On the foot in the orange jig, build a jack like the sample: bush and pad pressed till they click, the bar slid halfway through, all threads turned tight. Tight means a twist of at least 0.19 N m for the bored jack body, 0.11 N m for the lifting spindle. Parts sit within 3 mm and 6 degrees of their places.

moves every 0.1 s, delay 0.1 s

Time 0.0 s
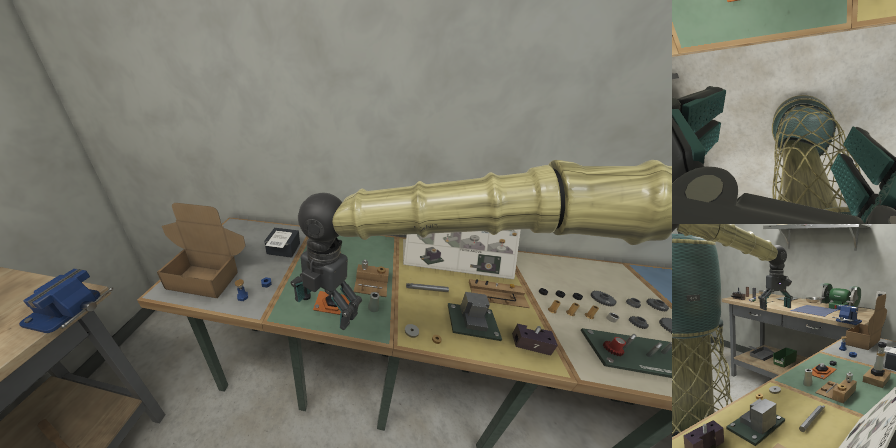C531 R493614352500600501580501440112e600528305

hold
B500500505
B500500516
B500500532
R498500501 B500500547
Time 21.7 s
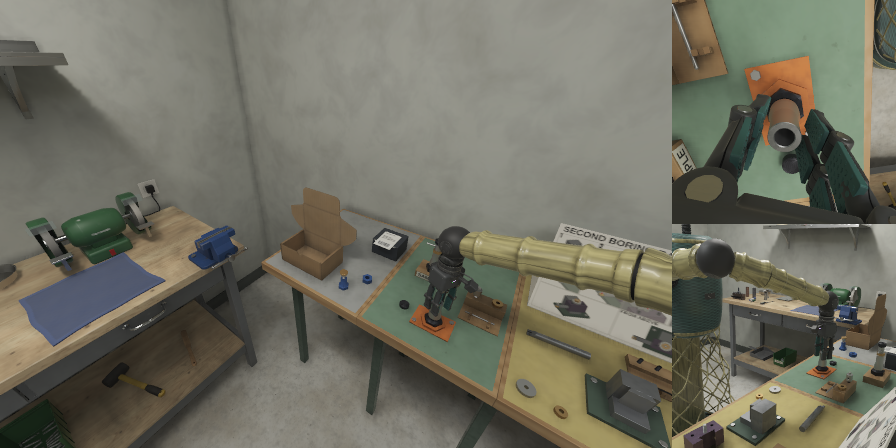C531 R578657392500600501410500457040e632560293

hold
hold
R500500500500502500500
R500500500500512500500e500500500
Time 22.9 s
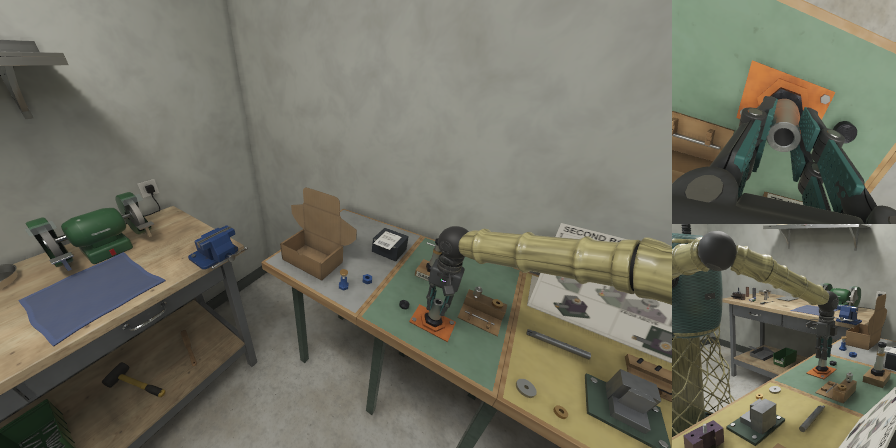C531 R578657392500600500423500563027e630554294

R500501500500553500500
R500501500500552500500e492488503
R500501499500553500500
R500501499500553500500e491486503
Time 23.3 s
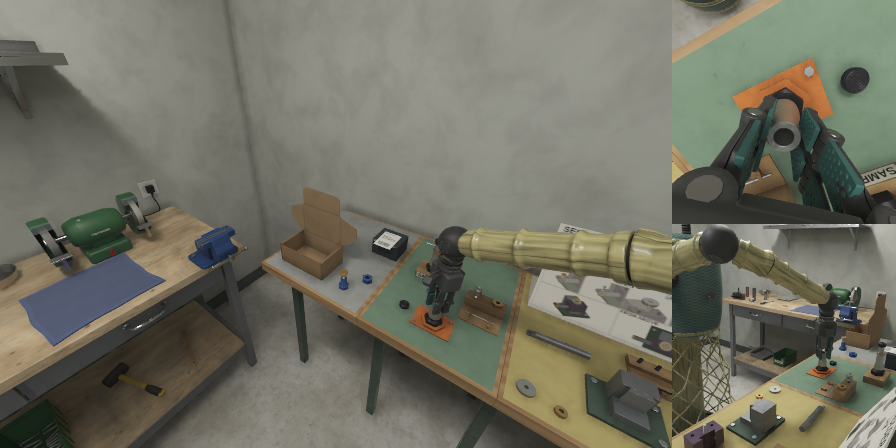C531 R577657393500600500491500600027e627549295

R500501499500552499500
R500501499500553499500e488485504
R500501499499552499500
R500501499499553500500e474473508
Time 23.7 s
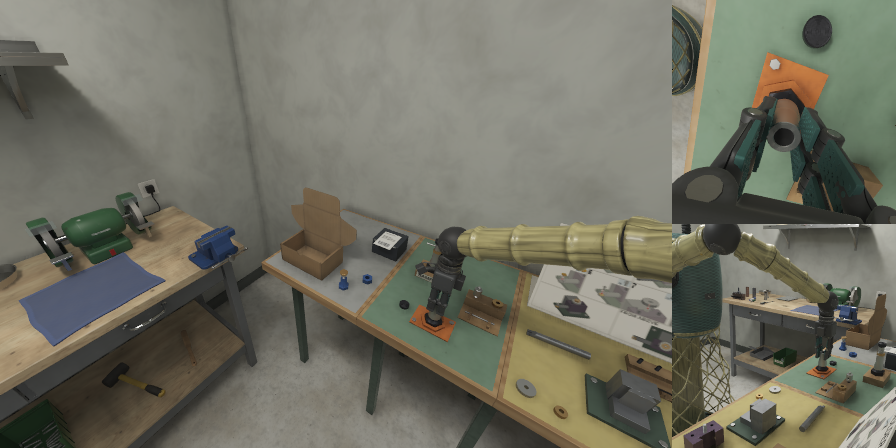C531 R577657393500600501565499576027e622542296

R500501499500554500500
R500501500499555499500
R500501500499556499500e474481507
R500501499499557499500
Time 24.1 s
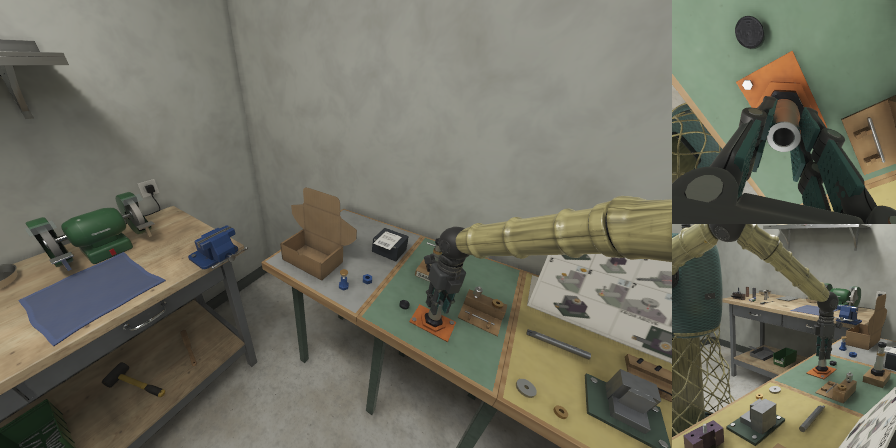C531 R578657393499600500600501505027e612532299

R500501499499557499500e472482507
R499501500499557499500
R500501499499558499500e468483508
R500501499499558499500
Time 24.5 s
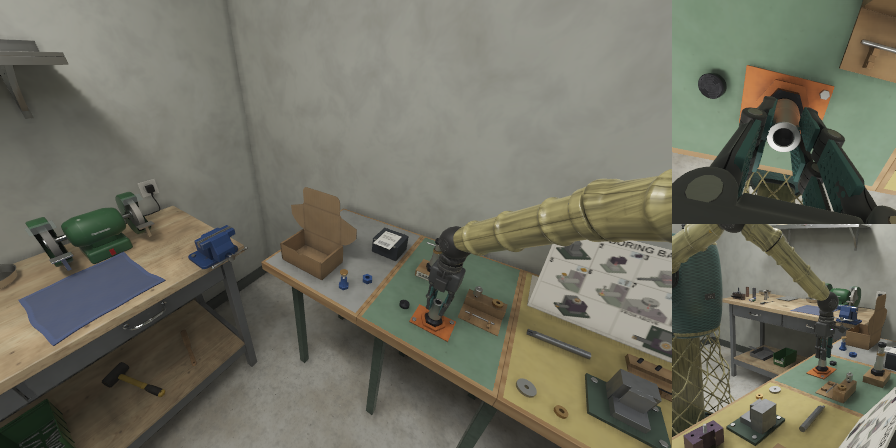C531 R577657393499600500569501427027e600523302

R500501500499550499500e474490506
R500501500499537499500e484496504
R500501500499523499500
R500501500499510499500
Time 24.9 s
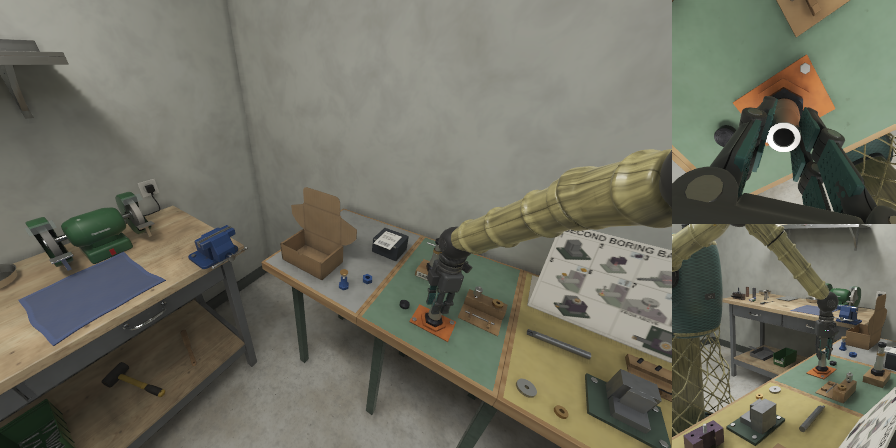C531 R577657392499600501502501400026e591519304

hold
R500501500499500500500
hold
R500501500499499500513
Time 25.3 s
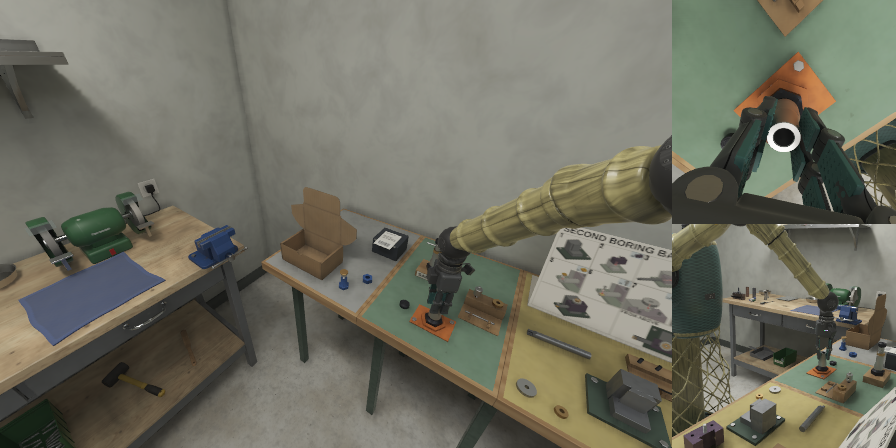C531 R577657392499600500492500400026e589518304

hold
hold
hold
R499499499500494500500
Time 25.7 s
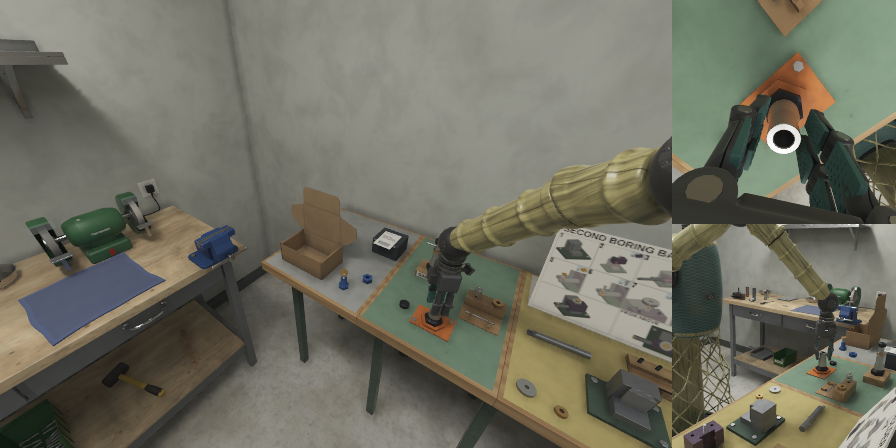C531 R577658392500600500493500400040e589518305

R499500500500484500500
R500500500500469500500e519507496
R500500500500454500500
R500500500500445500500e531516494
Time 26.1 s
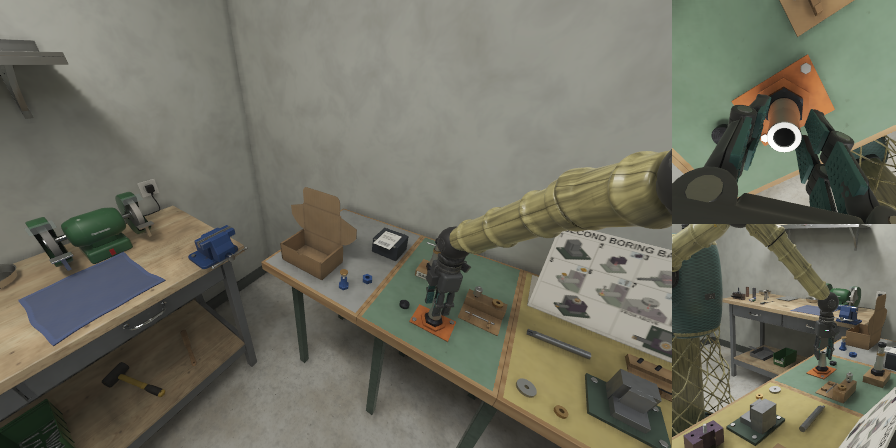C531 R577658392500600500518500402040e593520304

R500500500500442500500
R501499500500442500500
R500500500500442500500e528518493
R500500500500443500500
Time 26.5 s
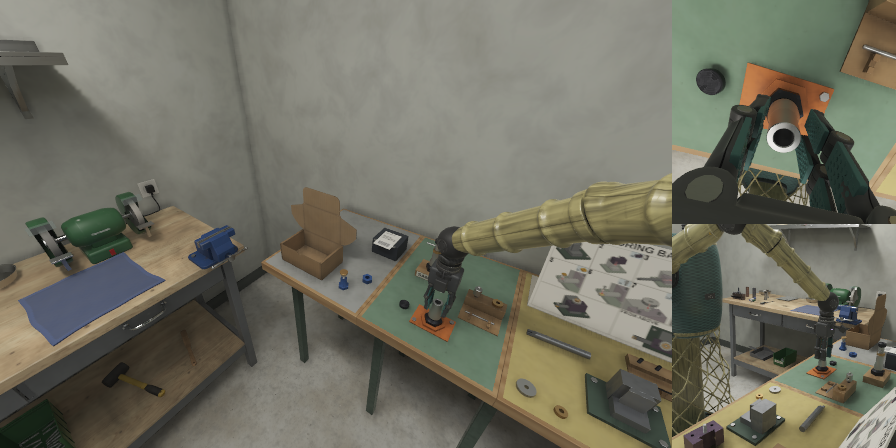C531 R577657392501600500586499449040e605527301

R500500500500444501500e523519494
R500500500500444501500e522520494
R500500500500445500500
R500500500500446500500e517517495
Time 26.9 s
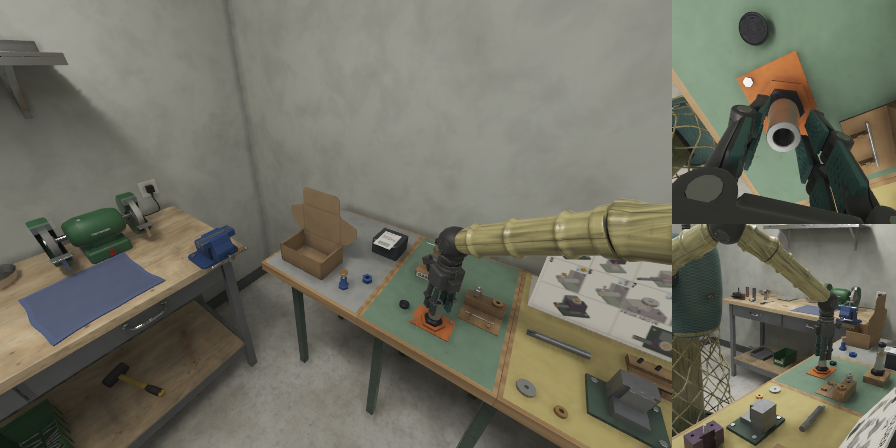C531 R577657392500600500595500532040e615535298

R499500499500446500500
R500500500500447500500e514517496
R499500500500447500500
R500500500500448500500e512516496
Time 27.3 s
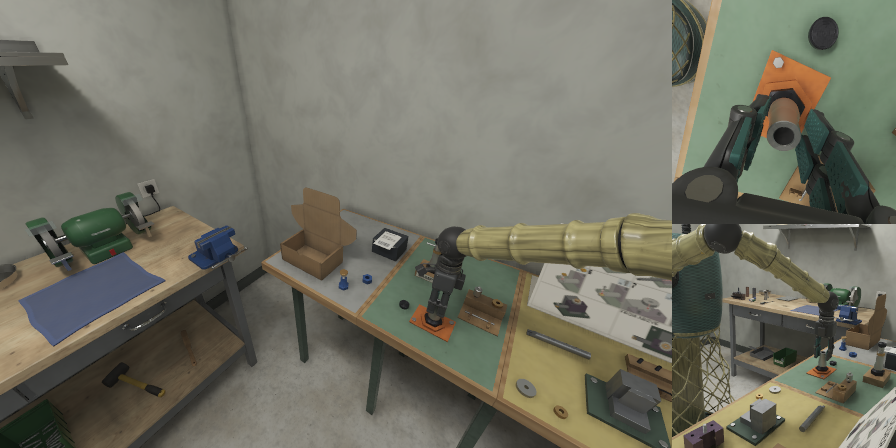C531 R577657392500600500542500591040e622543297

R499500500500447500500
R500500500500448500500e510516497
R500500500500448500500
R500500500500448500500e508513497
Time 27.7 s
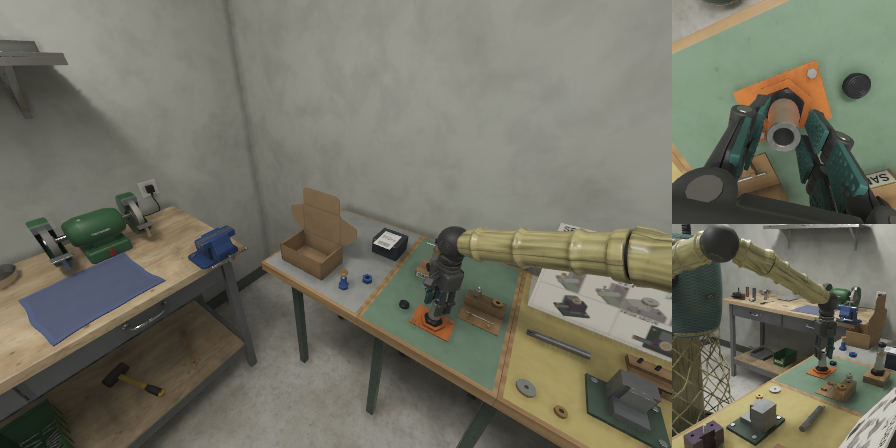C531 R577657392501600500464500593040e627549295

R499500500500447500500
R499500500500448501500e507514498
R500500500500448500500
R500500499500448500500e505510498
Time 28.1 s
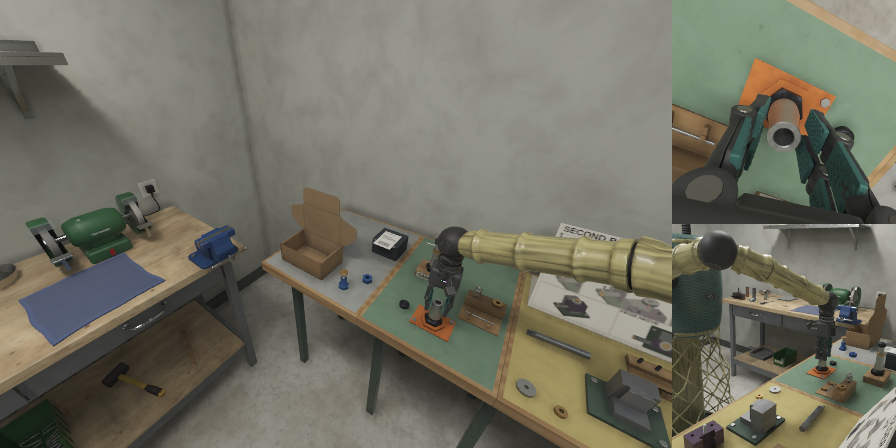C531 R577657393500600500408500539040e630555294

R499500500500450500500e505511498
R500500500500460500500
R500500500500472500500
R499500500500485500500
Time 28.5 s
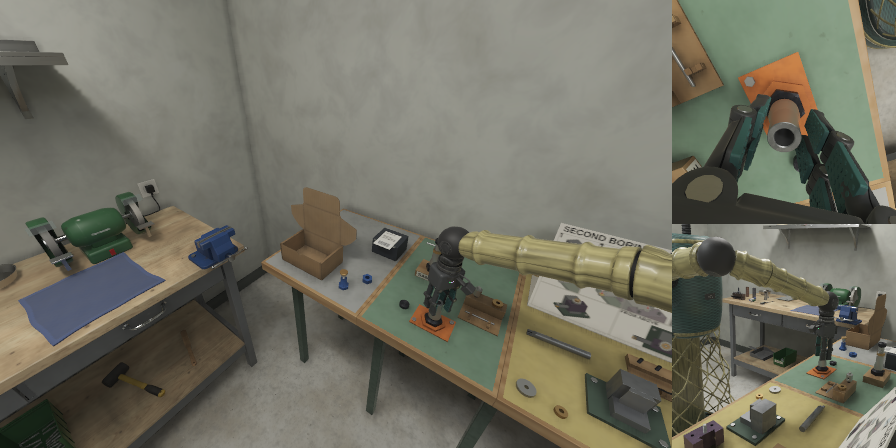C531 R578657392500600500405500470040e632559293

Re501504500
hold
hold
R501499500500500500460
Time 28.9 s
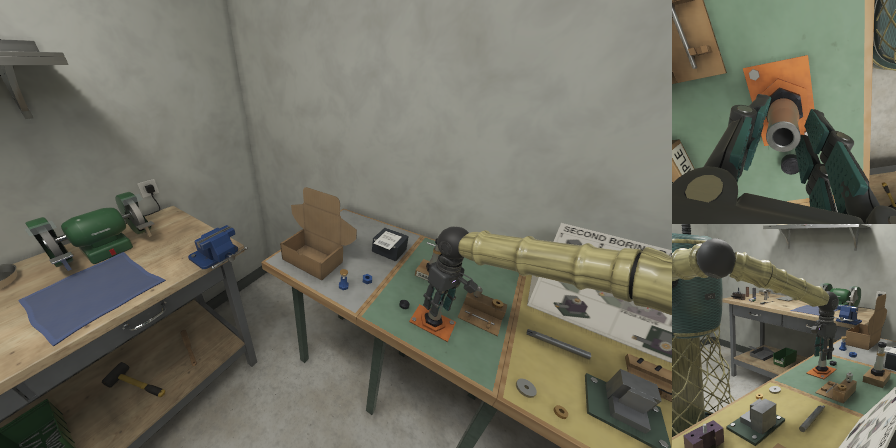C531 R577657392500600500410500457040e632560293

hold
hold
hold
R500500500500503500500
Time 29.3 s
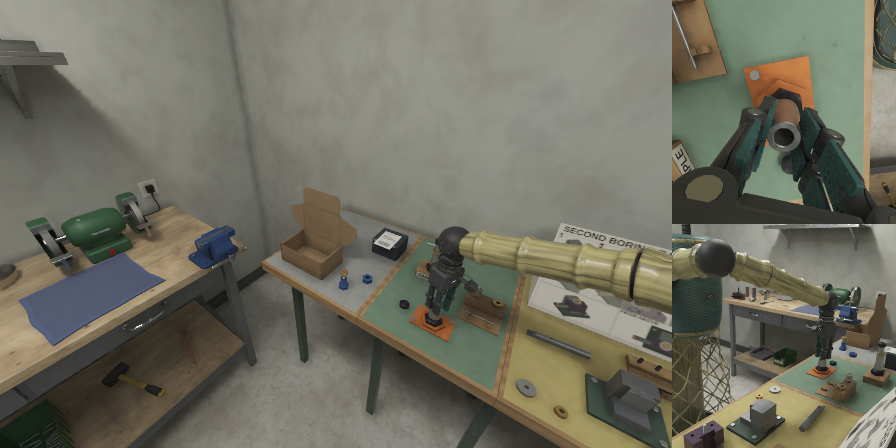C531 R578657392500600500410500457027e632560293

R500500500500513500500
R500500500500524500500e498496501
R500500500500538500500
R500500500500547500500e496492502
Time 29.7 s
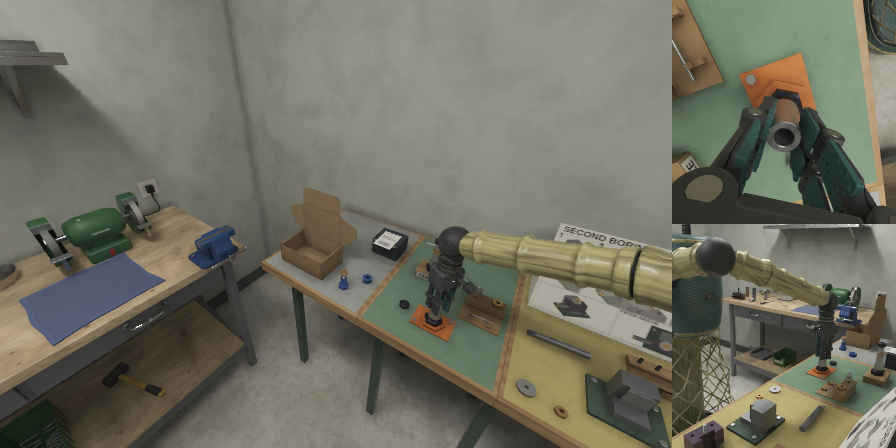C531 R578657392500600500403500475026e632559293

R500500500500551500500
R500500500500551500500e495490502
R500500500500552500500
R500500500500552500500e493488503
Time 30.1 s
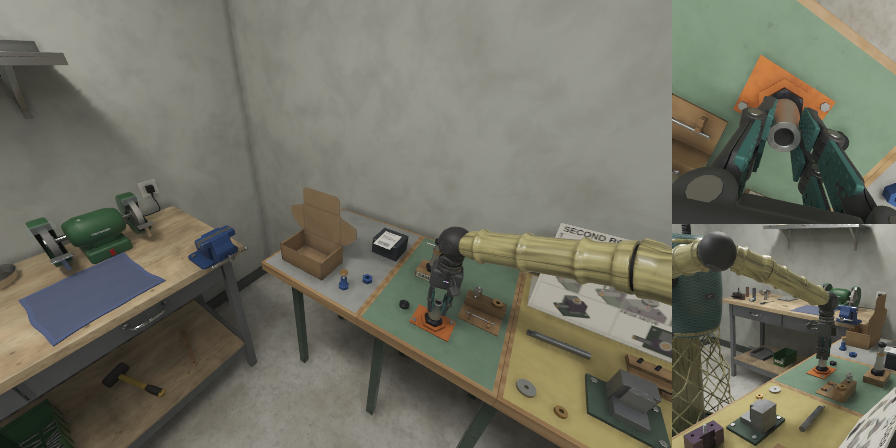C531 R577657392500600500412500547026e630554294

R500500500500552500500
R500501500500552500500e492488503
R500501500500553500500e492488503
R500501500500553499500e490487504
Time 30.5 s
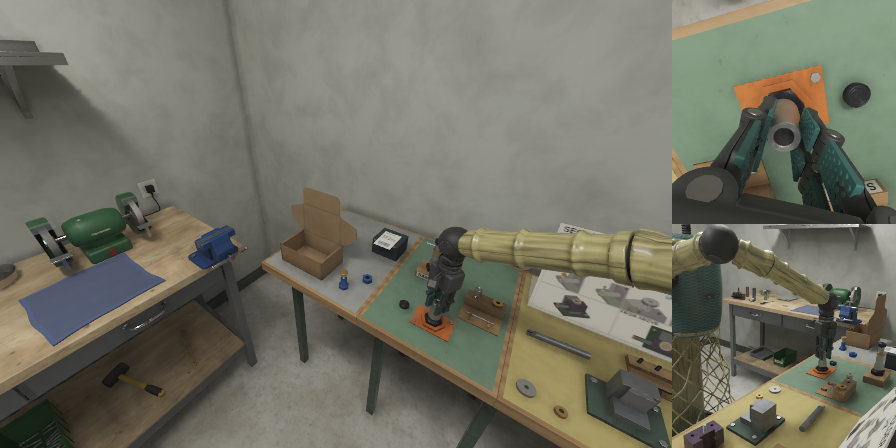C531 R577657393500600501471499596026e627549295

R500501500499553499500
R500501500499552500500e488486504
R500501500500553500500
R500501499500554500500
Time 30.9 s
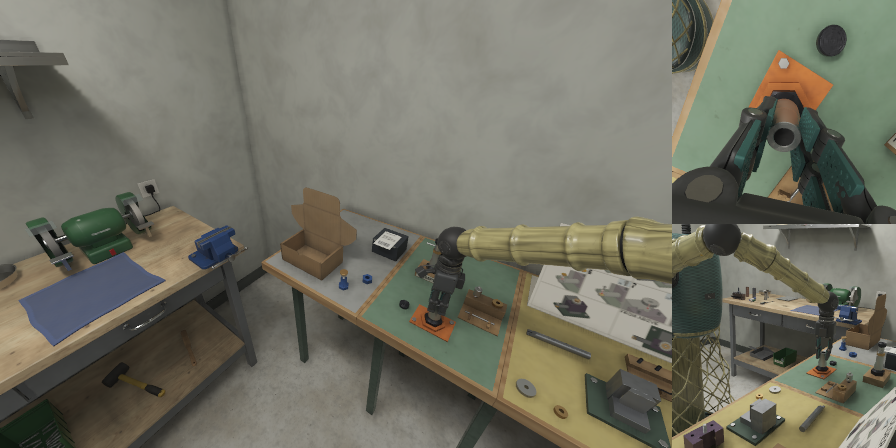C531 R577657393500600500548500588026e622543297

R500501500499555499500
R500501500499556499500
R500501500500555499500
R500501500500556499500e477482506
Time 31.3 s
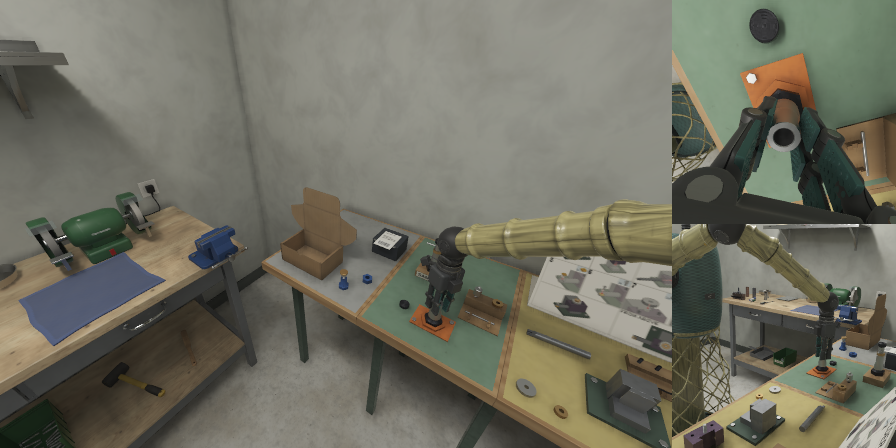C531 R577657393500600500597500524026e614533299

R500501500500557499500
R500501500500557500500
R500501500499558499500e470482507
R500501500499558499500
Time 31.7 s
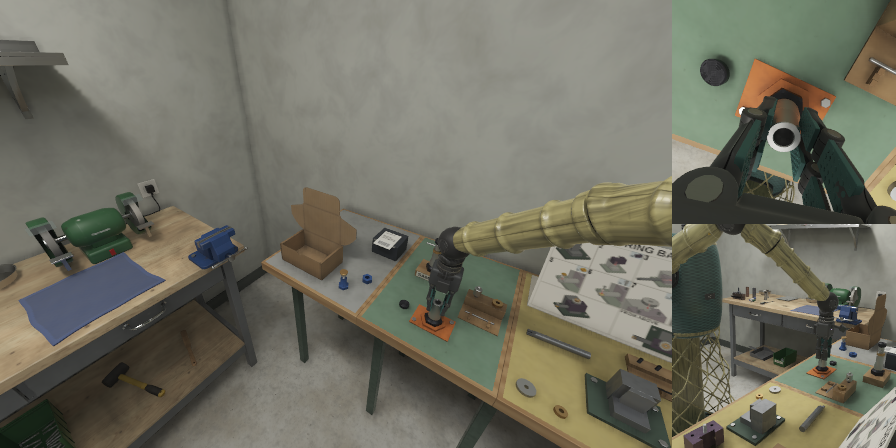C531 R577657393499600501581501442026e603525302

R500501500499558499500
R500501500499549499500e469488507
R500501500499537499500
R500501500499522499500
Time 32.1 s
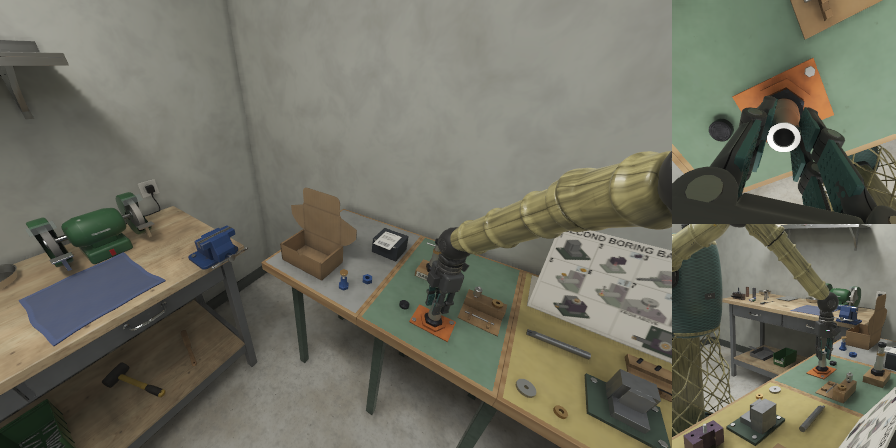C531 R577658393499600500512500401026e590519304

hold
hold
R500501500500500500513
hold
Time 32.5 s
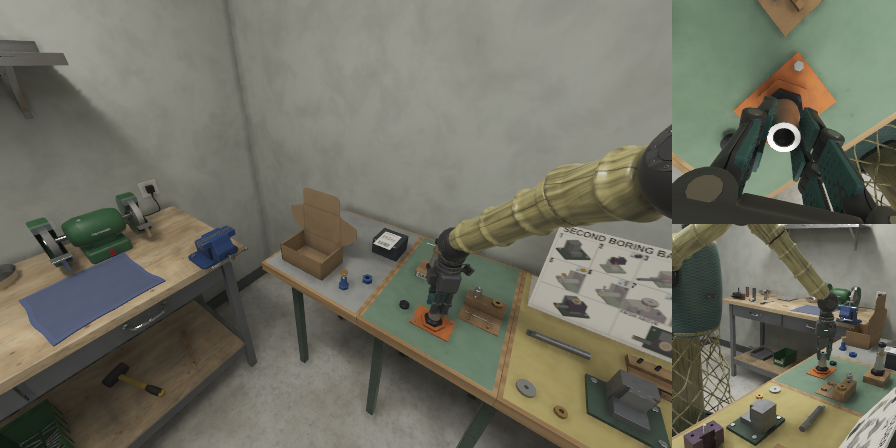C531 R577658393500600500492500400026e586518305

hold
hold
hold
R500499499500493500500
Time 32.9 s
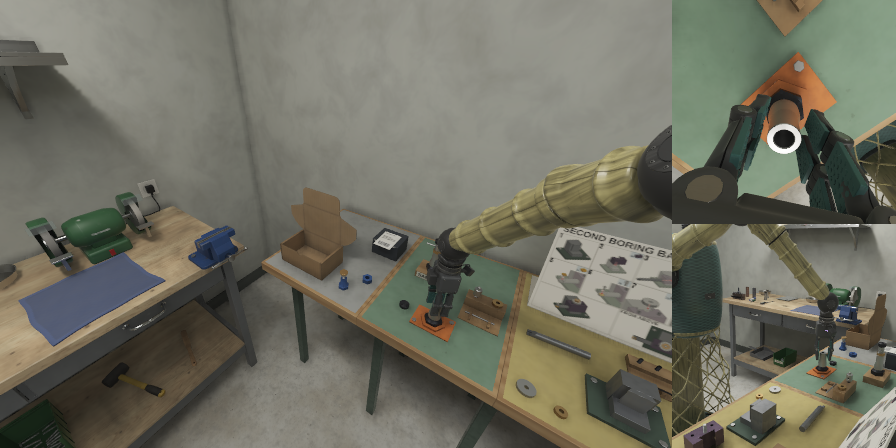C531 R577658392500600500492500400040e586518305

R500500500500482500500e512504497
R501500500500467500500
R500500500500453500500e528513495
R500499500500445500500
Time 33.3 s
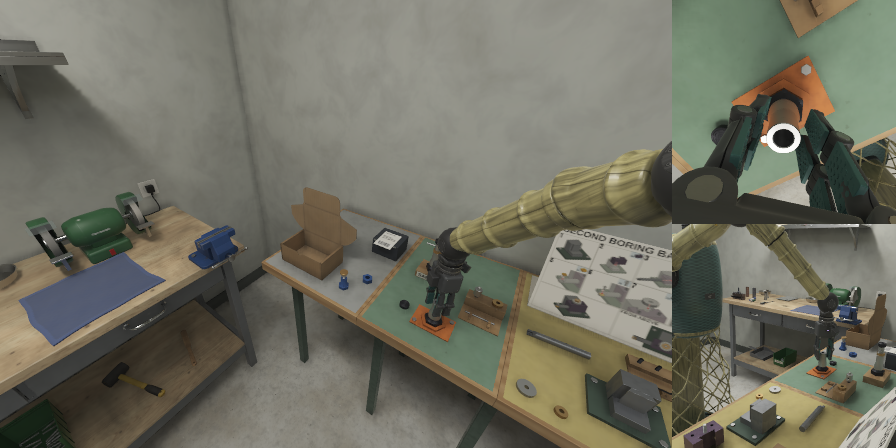C531 R577658392500600500519500402040e591519304

R500500500500442500500e532517493
R500500500500442500500
R500500500500442500500e529520494
R500500500500443500500
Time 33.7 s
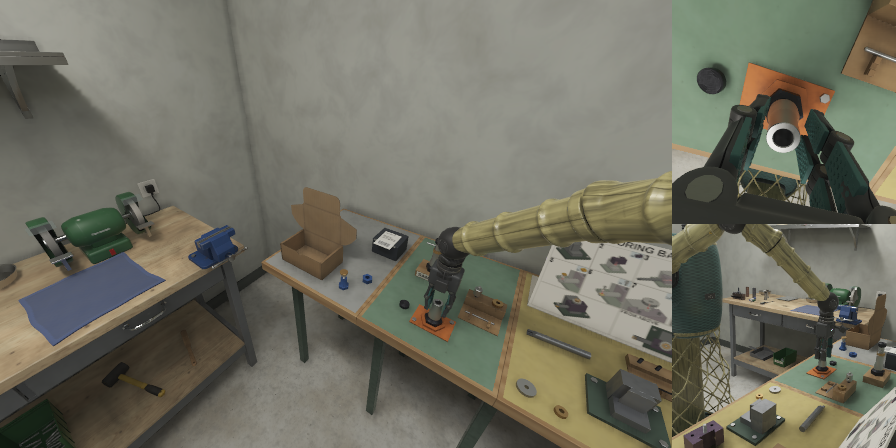C531 R577658392500600500587500450040e604526301

R500500500500444500500e523518494
R499500500500445500500
R499500500500445500500e520519495
R499500500500446500500
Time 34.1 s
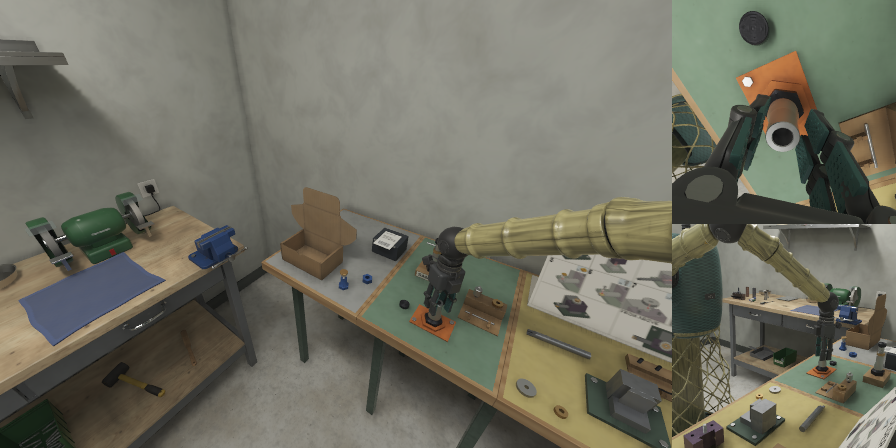C531 R577658393500600500594500533040e614534299

R500500500500447500500e517518495
R500500500500447500500
R500500500500447500500e513517496
R500500500500448500500
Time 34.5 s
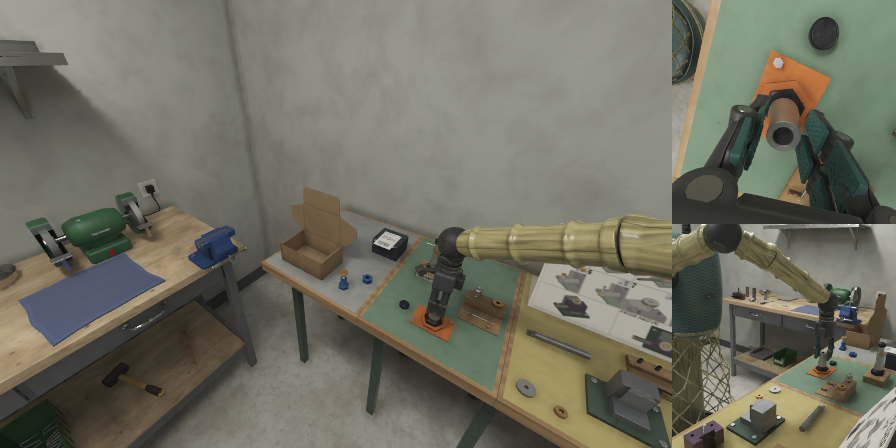C531 R577658393500600500541500591040e621542297

R500500499500448500500e511514496
R499500500500447500500
R499500500500448500500e510516497
R500500500500447500500
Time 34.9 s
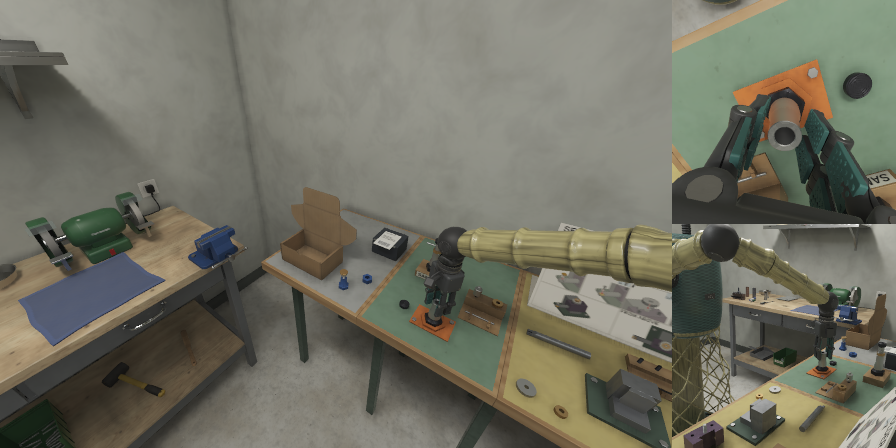C531 R577657393500600500464500593040e626548295

R500500500500447500500e508513497
R499500500500447500500
R499500500499447500500e505511498
R500499500500448500500e506513498
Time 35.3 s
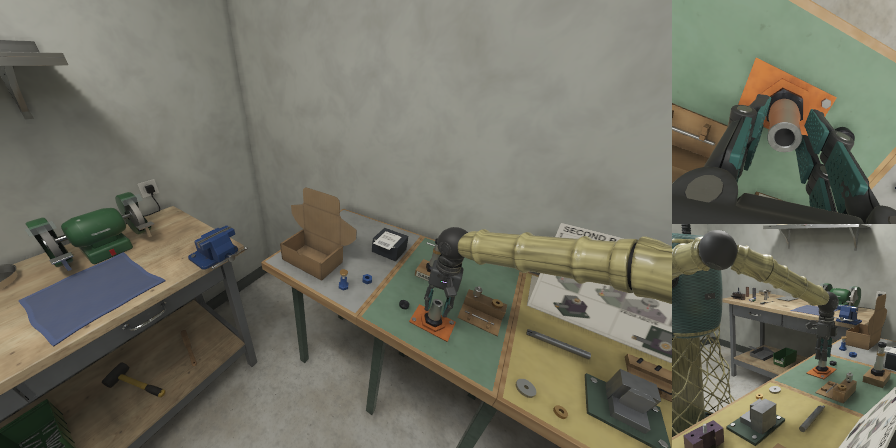C531 R577658392500600500408500538040e629554294

R500500500500452500500
R500500500500461500500e503507499
R499500500500473500500
R499500500500486500500
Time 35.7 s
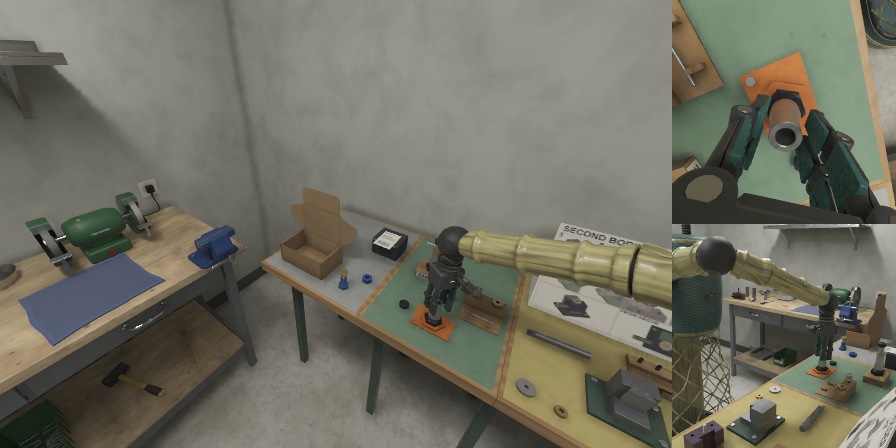C531 R578657393500600500406500465040e631559293

hold
hold
R500500500
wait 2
R499500500
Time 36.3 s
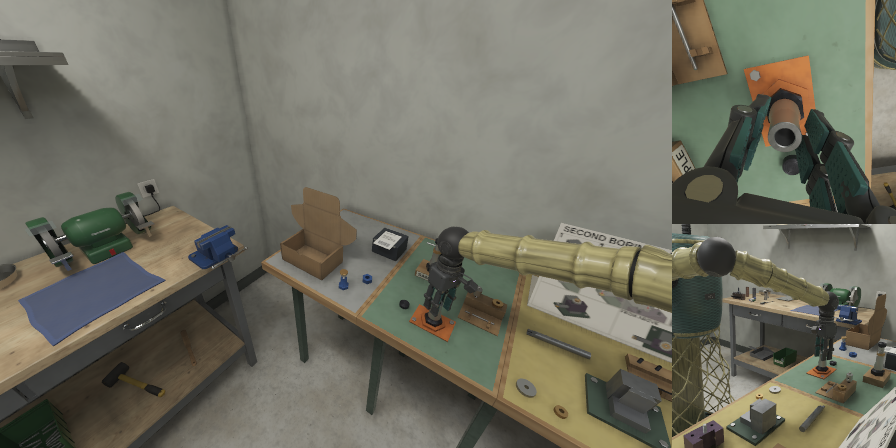C531 R577657393500600500409500458040e631559293

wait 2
R499500500500500500460
hold
R500500500
hold
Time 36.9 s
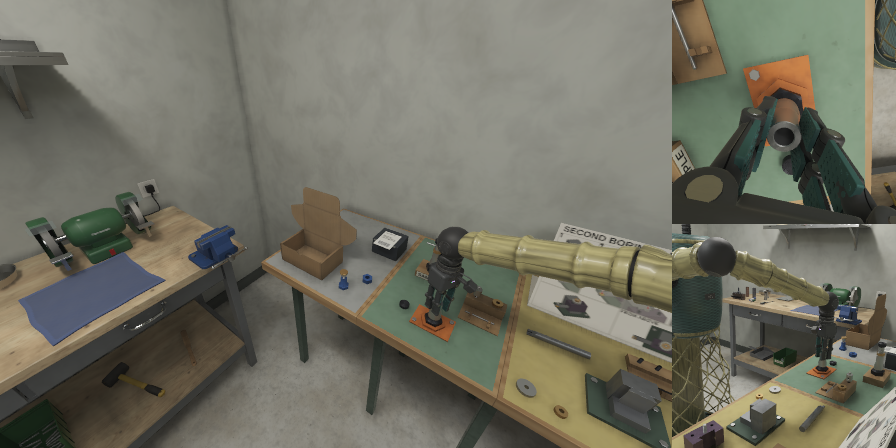C531 R577658393500600500409500458027e631559293

hold
R500500500500508500500
R500500500500519500500e499499501
R500500500500532500500
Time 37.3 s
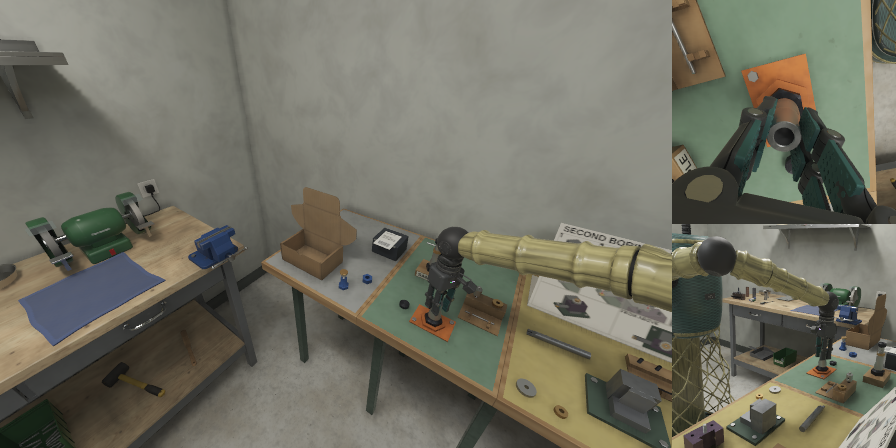C531 R577658393500600500406500466027e631558294

R500500500500545500500e497493501
R499500500500551500500
R499500500500552500500e495491502
R499500500500552500500
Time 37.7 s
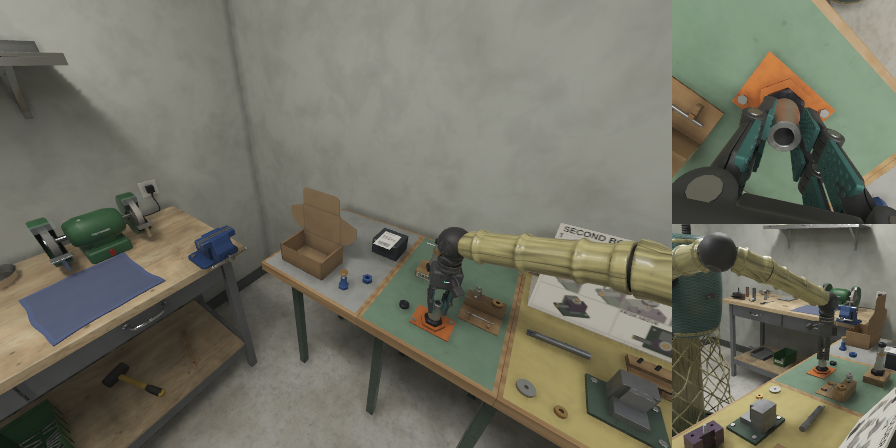C531 R577658393500600500405500532027e630555294

R499500500500553500500e493488503
R499500501500553500500
R499500501500552500500e491488504
R499500501500553500500
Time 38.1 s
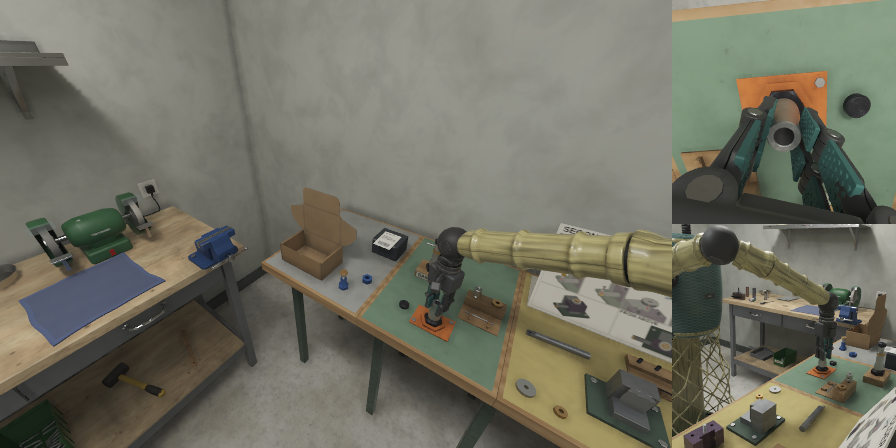C531 R577658393500600500457500590027e627550295

R498501501500553500500e490486503
R498501501500553499500
R498501501500552499500e488486504
R498501501500553500500e484482505
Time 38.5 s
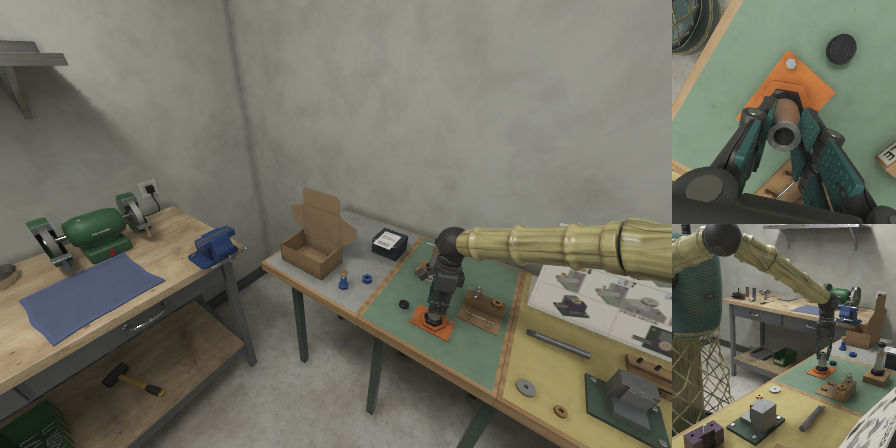C531 R577658393500600500535500594027e622544297

R499501501501553500500
R499501500500555500500
R499501501500555499500e479481506
R499501501500555499500
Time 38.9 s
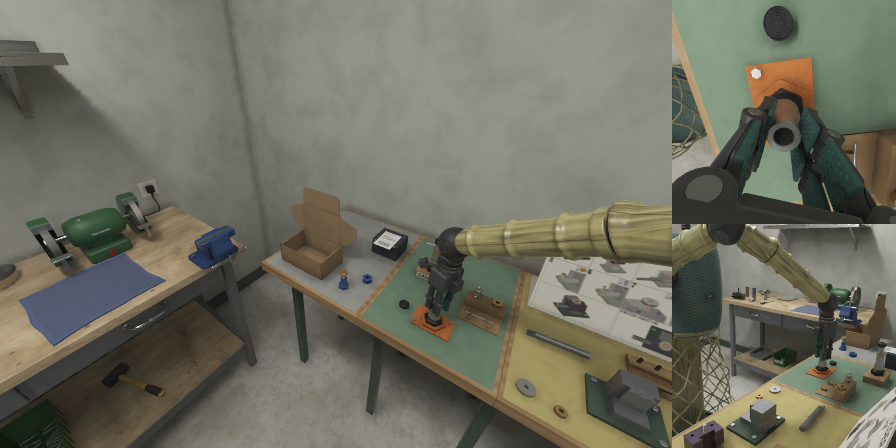C531 R577658393500600500592500539027e615535299

R500501500500556500500
R499501500500556500500e475482506
R499501501500558499500
R499501501499559499500e470484507
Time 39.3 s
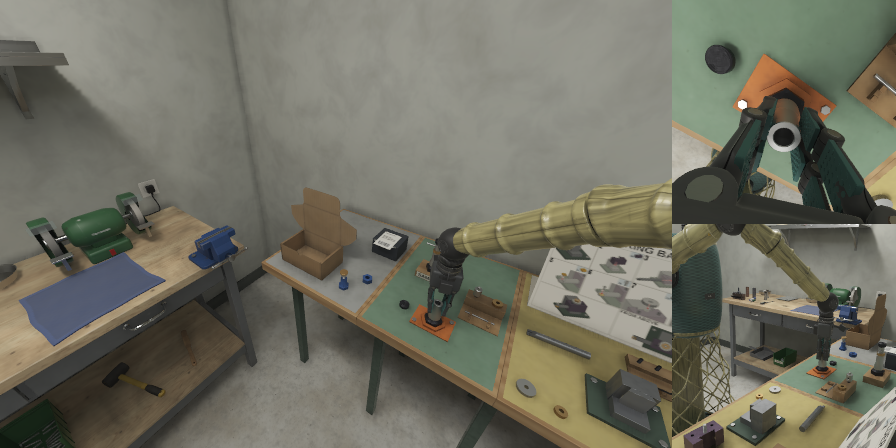C531 R577658393499600500590501457026e605527301

R499501501499558499500
R499501500500557499500
R500501500500552499500e468488507
R500501500499540499500
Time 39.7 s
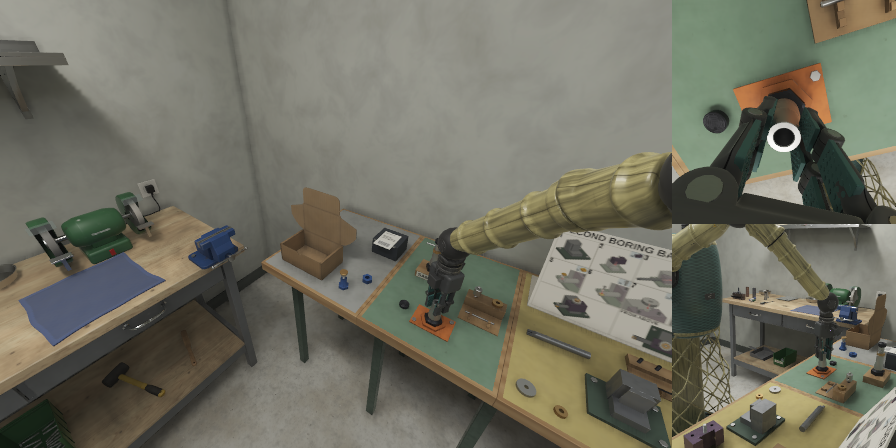C531 R577658393500600501525501403026e592520304

R500501500499526499500
R500501500500513500500
hold
hold
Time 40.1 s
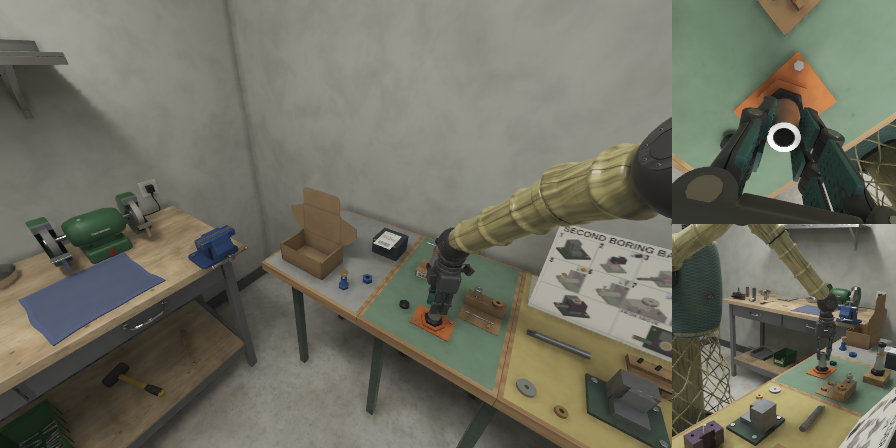C531 R577658393500600500491500400026e584517306

R500501500499499500513
hold
hold
hold
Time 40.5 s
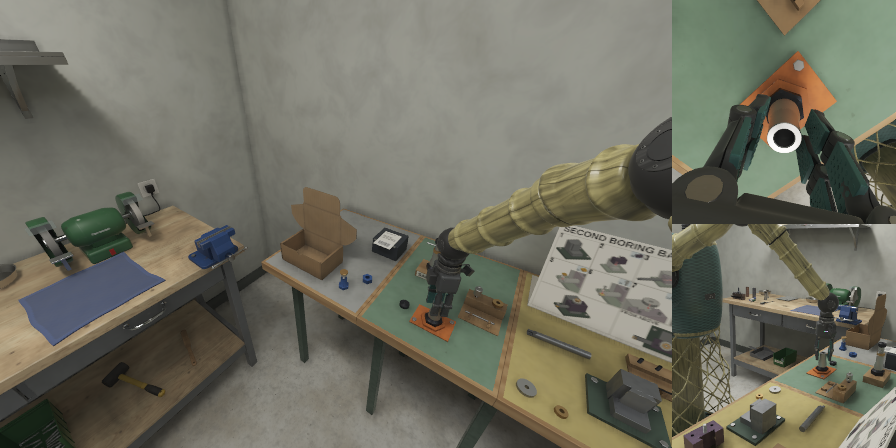C531 R577658392500600500492500400040e584518306

R500499500500499500500
R499500500500491500500
R499500500500480500500
R500500500500464500500e523507495
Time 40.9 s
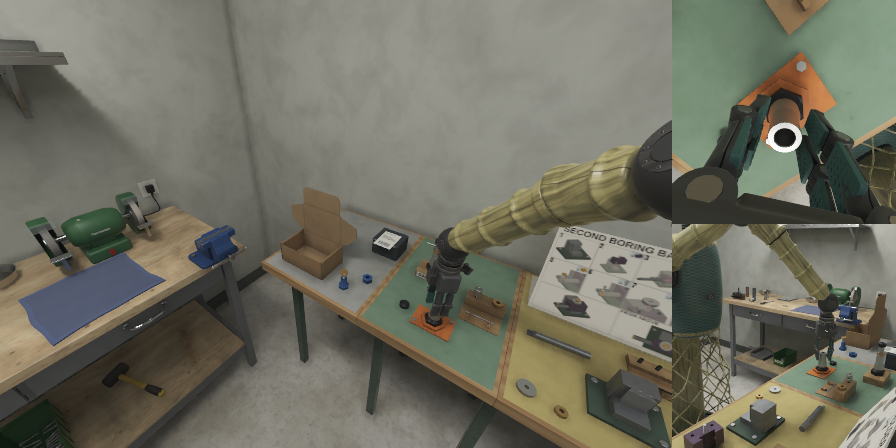C531 R577658393500600500502500400040e585518306

R501500500500450500500
R501500500500444500500e533514493
R500500500500443500500
R499500500500442500500
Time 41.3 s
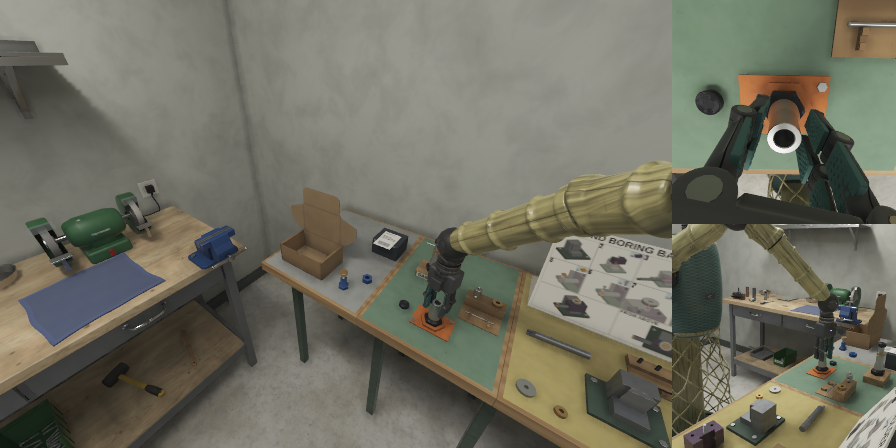C531 R577658393500600500569499428040e596523303

R499500500500442500500e530519493
R500499500500443501500
R501500500500445501500
R500500500500445500500e521518494
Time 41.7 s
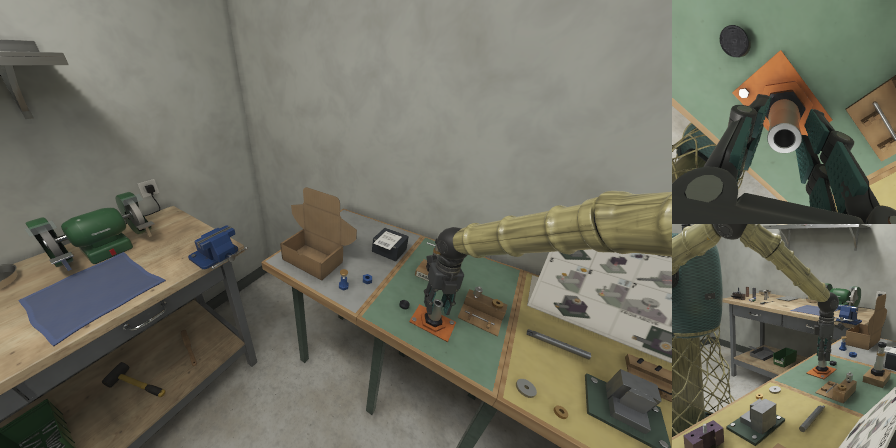C531 R577658393500600500600500506040e609530300

R499500500500444500500
R499500500500445500500e519519495
R500500500500447500500
R500501499500447500500
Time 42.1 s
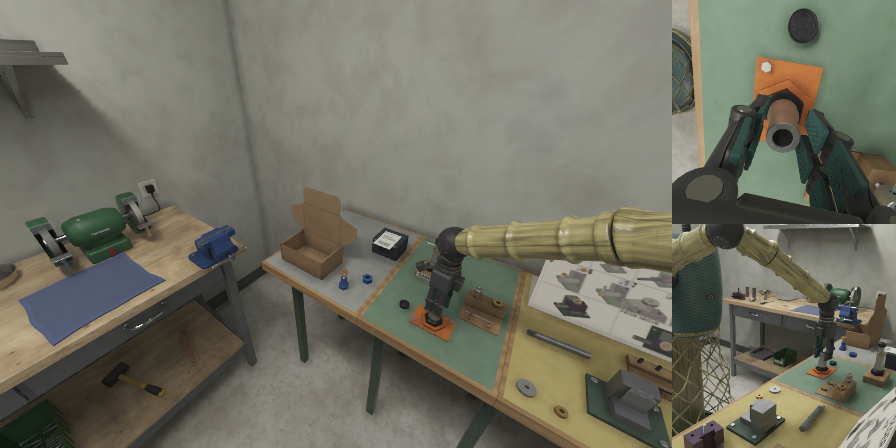C531 R577658393500600500563500578040e618538298

R499500500500447500500e514516495
R499500500500448500500
R500500500500448500500e512516496
R500500500500447500500
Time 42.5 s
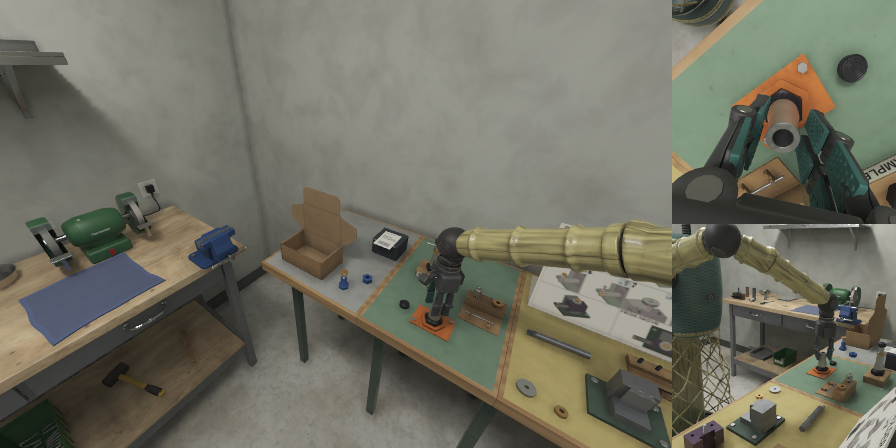C531 R577658393501600500478500598040e624547296

R500500500500447500500e510515497
R500499500500448500500
R500500500500448500500e508514497
R499500500499447500500
